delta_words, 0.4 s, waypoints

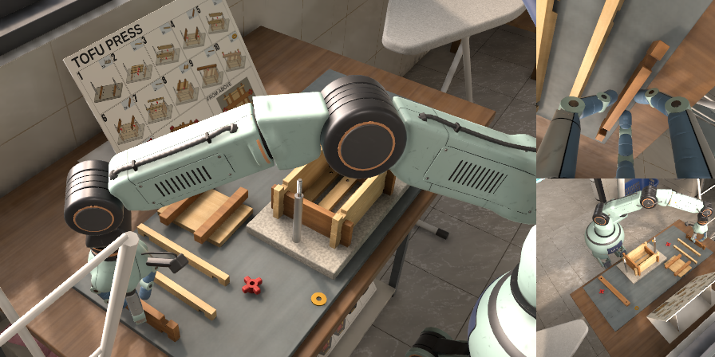R -205 801 579, 5 100 7, -58 9 -81, 26, tips 0 -21 147, 18 10 146, -19 11 147. Base. Camera 848, 1 68 74, 100 -1 0

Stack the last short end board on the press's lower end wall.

R right 0 close 16t500509498i490495497m510494497 B500500500
